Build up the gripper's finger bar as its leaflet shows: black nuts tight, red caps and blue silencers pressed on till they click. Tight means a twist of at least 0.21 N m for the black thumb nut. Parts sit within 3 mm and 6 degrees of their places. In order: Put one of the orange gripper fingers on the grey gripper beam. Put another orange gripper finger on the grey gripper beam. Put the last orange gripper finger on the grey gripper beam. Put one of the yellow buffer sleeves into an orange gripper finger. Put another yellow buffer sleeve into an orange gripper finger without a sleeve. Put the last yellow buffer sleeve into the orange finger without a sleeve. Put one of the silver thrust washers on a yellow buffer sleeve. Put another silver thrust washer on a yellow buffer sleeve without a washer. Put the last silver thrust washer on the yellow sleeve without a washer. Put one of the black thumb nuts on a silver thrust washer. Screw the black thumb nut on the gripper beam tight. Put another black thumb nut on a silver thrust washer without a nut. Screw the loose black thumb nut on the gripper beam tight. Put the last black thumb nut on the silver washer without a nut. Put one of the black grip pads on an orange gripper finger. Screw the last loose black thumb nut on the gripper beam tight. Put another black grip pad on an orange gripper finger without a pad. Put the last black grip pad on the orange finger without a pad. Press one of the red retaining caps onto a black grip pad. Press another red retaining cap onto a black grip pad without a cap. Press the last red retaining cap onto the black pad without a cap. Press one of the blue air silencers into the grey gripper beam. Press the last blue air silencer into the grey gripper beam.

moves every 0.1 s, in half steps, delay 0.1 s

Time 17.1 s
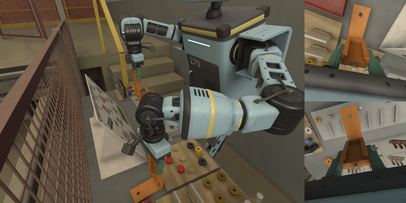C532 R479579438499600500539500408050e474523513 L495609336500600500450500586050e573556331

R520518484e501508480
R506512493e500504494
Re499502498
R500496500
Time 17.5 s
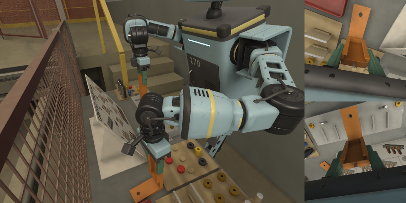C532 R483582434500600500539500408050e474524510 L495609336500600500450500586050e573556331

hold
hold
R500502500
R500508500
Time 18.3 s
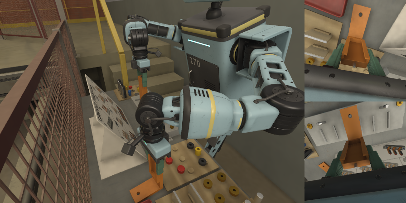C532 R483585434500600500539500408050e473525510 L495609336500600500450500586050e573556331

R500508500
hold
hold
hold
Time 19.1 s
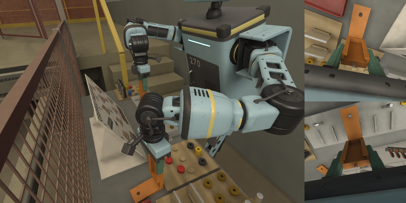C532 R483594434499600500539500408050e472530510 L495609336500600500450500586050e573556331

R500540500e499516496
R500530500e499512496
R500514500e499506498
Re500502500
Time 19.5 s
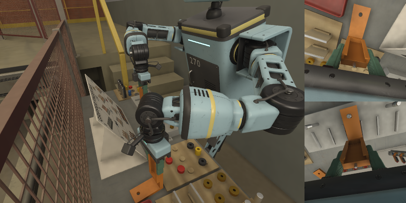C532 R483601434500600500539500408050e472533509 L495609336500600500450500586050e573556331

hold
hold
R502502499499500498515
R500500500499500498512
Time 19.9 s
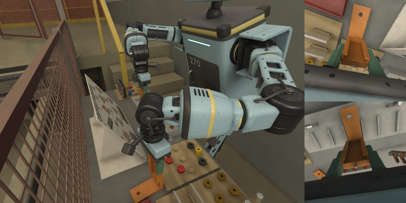C532 R483601434500600500539500408056e472533509 L495609336500600500450500586050e573556331

hold
R501500502
hold
hold
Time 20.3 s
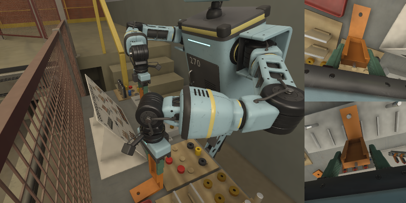C532 R483601434500600500539500408062e472533509 L495609336500600500450500586050e573556331

hold
R500486500 L500482500
R500470500 L500464500
R500450500 L498438501
R499440503 L499428503500498500500
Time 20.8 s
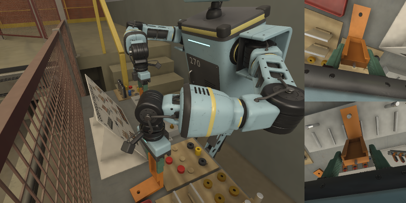C532 R483597434500600500539500408062e472531510 L495605336500600500450500586050e573553331

R490438506501496502500e505464509 L500432511500488500500e496470500
R475448514500494500504 L500452523498474501500e496476500
R455472528502488499500 L499468541498452501500e494488502
R433498538500484500500 L496478557500432500500e489496504
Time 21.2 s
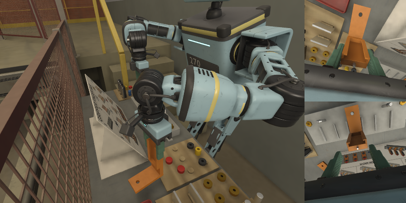C532 R479584436500600500542500409066e473525514 L496593339500600500437500578050e572549331

R418516549500480500500 L496482568500420500500e485496506
R409522552500478500500 L498482574500414500500e483496506
R407520553500478500500 L500478573498414501500e479494508
R409522552500478500500 L500480573498414501500e476496511
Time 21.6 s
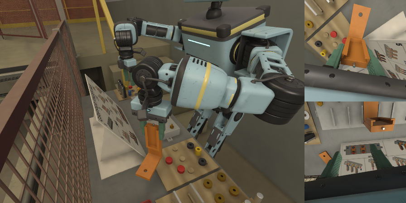C532 R461587447500600500555500417066e471530524 L495589354500600500404500528050e568548333

R407522553501476502500 L498480574500412500500e473496513
R407518553499476503500 L498480572500412500500e472492515
R407526555500478500500 L499484571499412498500e470494516
R411518551500480500500 L498480574498412501500e469490519
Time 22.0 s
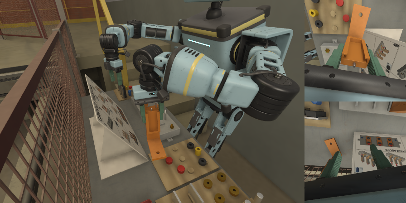C532 R441592458500600500569500428066e470534530 L495585370500600500407500464050e562547336

R431518539500482500500 L498482574500412500500e467490519
R452510527499488503500 L500480573500412500500e469470519
R477506513501494502500 L500480573498412501500e467466521
L500478573498412501500e465474526
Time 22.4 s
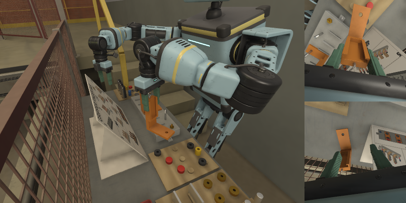C532 R427596466500600500577500436066e470537530 L495582386500600500448500414050e554542340

L498480574500412500500e463480531
L499482571500414500500e463482531
R500502500 L499484565500422500500e467484530
L500490556500434500500e470486529
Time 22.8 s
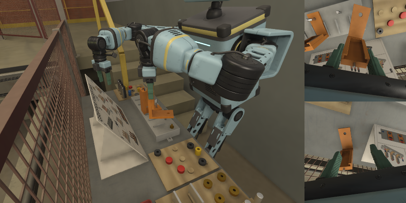C532 R427596466500600500577500436066e470537530 L495578401500600500510500401050e546539347

L500502539500454500500
L501518519500474500500
L500514506500490500500
hold
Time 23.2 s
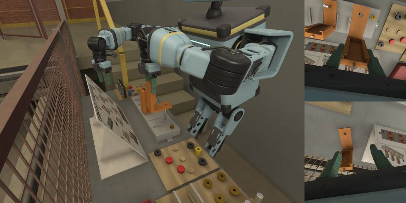C532 R427595466500600500577500436066e470537530 L495580408500600500539500408050e544539349

hold
hold
L500498500
L500502500
L500508500
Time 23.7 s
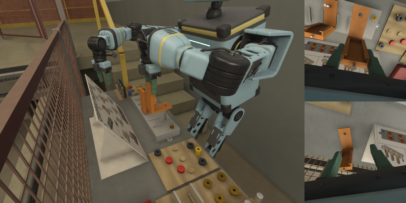C532 R427595466500600500577500436066e470537530 L495580408500600500539500408050e544539349

L501510502
L499508503
L499508503
L500508500
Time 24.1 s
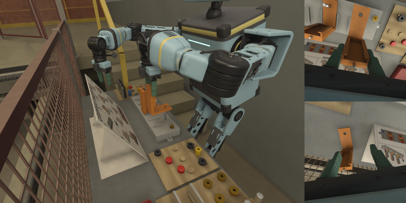C532 R427595466500600500577500436066e470537530 L494583409500600500539500408050e543540350

L502508499
L502508499
hold
hold
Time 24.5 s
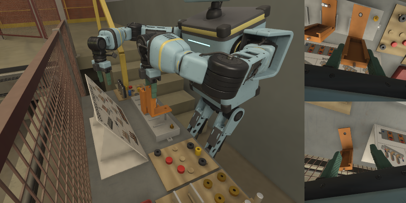C532 R427595466500600500577500436066e470537530 L495585409500600500539500408050e544541349

hold
L500518500
L500538500
L500550500
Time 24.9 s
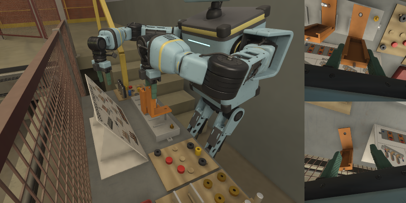C532 R427595466500600500577500436066e470537530 L495588409500600500539500408050e544544349

L500546500
L501542502
L501530502
L500514500
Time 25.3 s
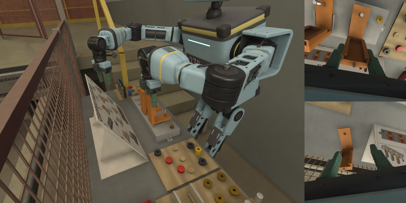C532 R427595466500600500577500436066e470537530 L494598409500600500539500408050e544549349

hold
hold
hold
L501500502500500500514
L501500502500500500512
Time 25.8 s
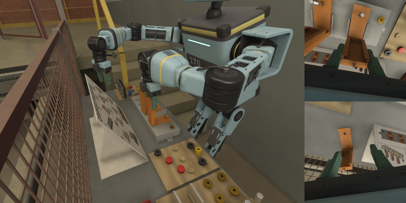C532 R427595466500600500577500436066e470537530 L494600409500600500539500408050e544549349

hold
hold
hold
hold
R477494502500504500500 L500486500
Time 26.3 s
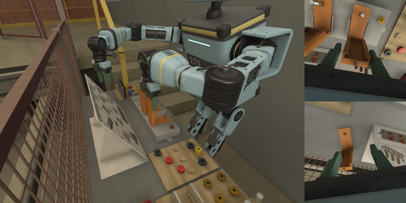C532 R427595466500600500577500436066e470537530 L494600409500600500539500408062e544549349

R454490503500510500500 L500470500e498476501
R441490503500514500500 L499450498
R438494505500514500500 L501438497
R454504503 L506432493500506500500
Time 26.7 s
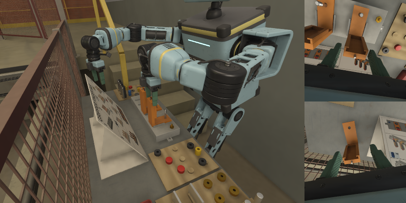C532 R415594467501600500571500429066e470538521 L495590409499600500539500408062e544544349

R475516501500504500500 L516438485499512498500
R490514502 L530466473500520500500
L543502462500528500477
R500500500499500503500 L555534449500534500500
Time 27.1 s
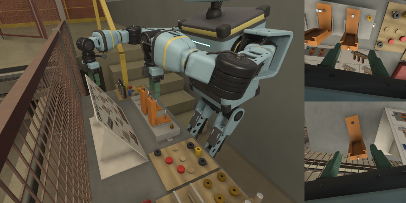C532 R412596468501600500570500428066e470540518 L501583403499600500525500403058e549541344

L563554441500540500500
L567564440499542498500
L567564440499544498500e585526454
L567564440500544500500
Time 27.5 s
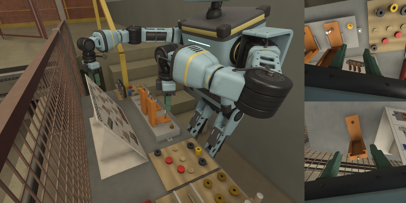C532 R412596468500600500570500428066e470540519 L515596390500600500494500400039e567548333

L566562443500542500500
R502500499 L568562442499542498500
L567562440499542498500
L565562441500542500500
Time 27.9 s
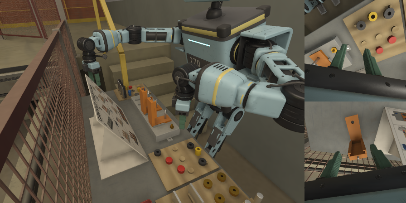C532 R412596468500600500570500428066e470540519 L529609378500600500463500407039e588553327

L564558443500542500500
L549544455500532500500
L535532467500522500500
L516516485500512500500
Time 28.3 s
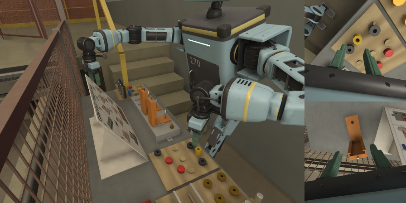C532 R412596468500600500570500428066e470540519 L540620368499600500441500419039e604554326

L505504496
hold
hold
R487516488
R476534477
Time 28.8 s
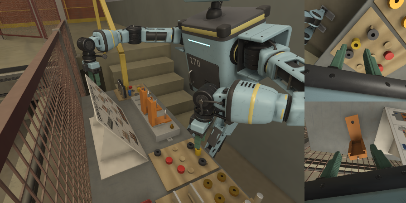C532 R412596467500600500570500428066e470540516 L541620367500600500440500420039e605554326

R481554477
R487558488
R494554496
R497542499
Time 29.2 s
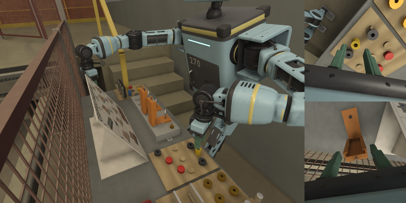C532 R408607464500600500570500428066e472548507 L541620367500600500440500420039e605554326

R500524500
hold
hold
R500498500500500500460
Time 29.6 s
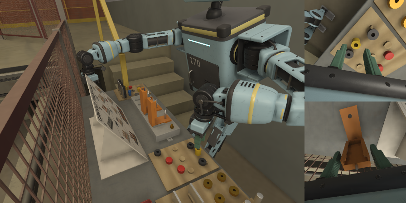C532 R408612463500600500570500428066e472549507 L541620367500600500440500420039e605554326

R498500501500500500460
R500500500500500500460
R500500500500500500490
R500500500500500500490
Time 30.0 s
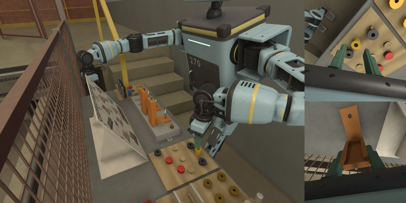C532 R408611464500600500570500428050e472549507 L541620367500600500440500420039e605554326

R500500500500500500490
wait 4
R500482500
R500464500
R498440501 L500500500
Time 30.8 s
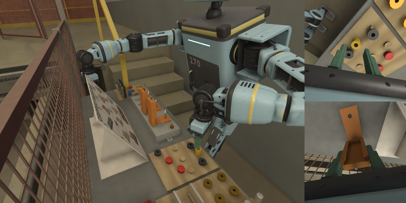C532 R408608463500600500570500428050e472548507 L540620367500600500440500420039e605554326

R503428501e499458503
R513434499500502500500e496458519
R527448498500504500500e494464539
R551468498500508500500e491470561
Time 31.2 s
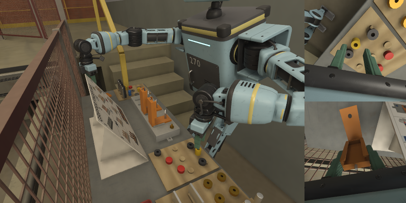C532 R411595463500600500569500427050e471540512 L541620367500600500440500420039e605554326

R568472498500512500500
R582474496499514498500
R594472494499514498500
R600472494502516499500
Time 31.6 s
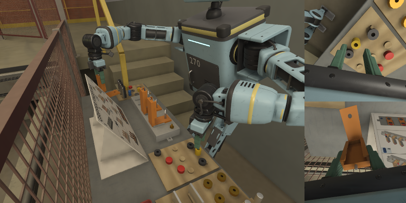C532 R428590462499600500561500421050e470534527 L540620367500600500440500420039e605554326

R599472494502516499500e507474540
R599472494499516498500e507474534
R599472494499516498500e506478528
R600474494499516498500e506478517
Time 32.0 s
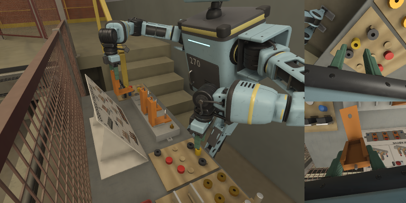C532 R449585461500600500551500414050e472529535 L541620367500600500440500420039e605554326

R599470494500516500500
R590474493500516500500
R577482494501514497500
R554496496501508497500
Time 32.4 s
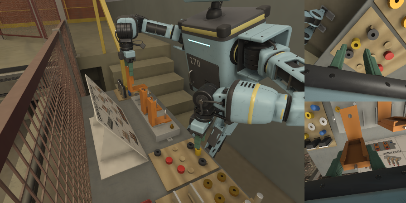C532 R468580460500600500541500409050e473525537 L541620367500600500440500420039e605554326

R531512497500504500500
R512514498
hold
hold
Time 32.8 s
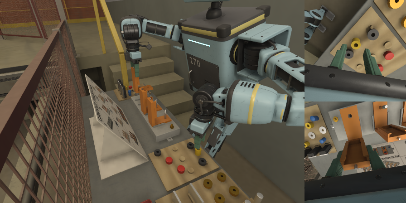C532 R472582460500600500539500408050e473526537 L540620367500600500440500420039e605554326

R500498500
R500502500
R500506500
R500508500
R502508499
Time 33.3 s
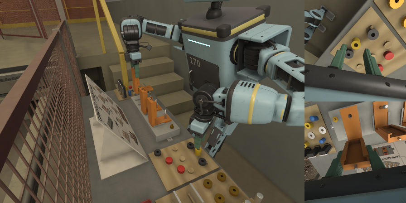C532 R472584460500600500539500408050e473527536 L540620367500600500440500420039e605554326

R502508499
R500510500
R500510500499502498500
R500508500
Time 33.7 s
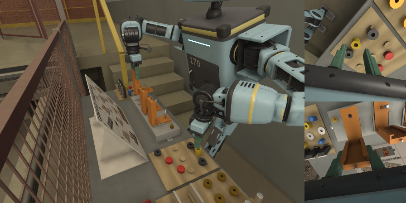C532 R472586459500600500539500408050e472528537 L541620367500600500440500420039e605554326

R500506500500500500500
Re501494497
hold
hold
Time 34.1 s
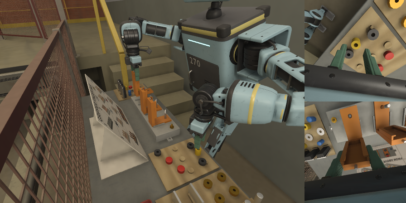C532 R472588459500600500539500408050e472528536 L540620367500600500440500420039e605554326

hold
R500518500
R500538500
R500548500
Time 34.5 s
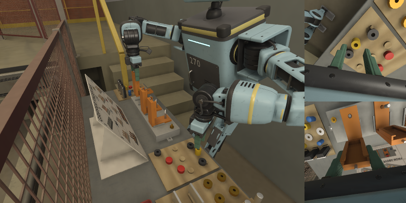C532 R472591459500600500539500408050e472530536 L541620367500600500440500420039e605554326

R500546500
R500542500
R500530500
R500514500
